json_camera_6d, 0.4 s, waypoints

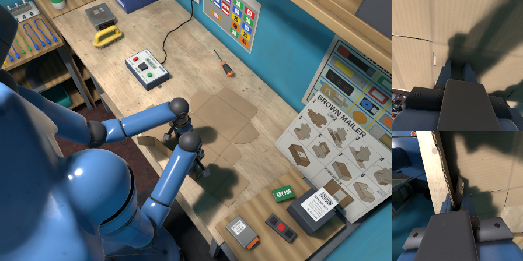R -17 151 1220, 1 50 87, 67 -64 37, 23. L -63 27 1340, 0 50 87, 72 60 -34, 30. Base. Camera 1188, 0 -50 -87
{"right": {"position": [-0.017, 0.151, 1.220], "rotation": [-0.741, -0.579, 0.340, 0.671, -0.644, 0.367], "gripper": 0.023}, "left": {"position": [-0.063, 0.027, 1.340], "rotation": [0.694, -0.624, 0.360, 0.720, 0.602, -0.345], "gripper": 0.030}, "base": [0.000, 0.000, 0.000]}

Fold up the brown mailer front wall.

{"right": {"position": [-0.034, 0.147, 1.223], "rotation": [-0.741, -0.582, 0.334, 0.671, -0.645, 0.366], "gripper": 0.000}, "left": {"position": [-0.063, 0.031, 1.346], "rotation": [0.683, -0.632, 0.367, 0.731, 0.593, -0.338], "gripper": 0.030}, "base": [0.000, 0.000, 0.000]}
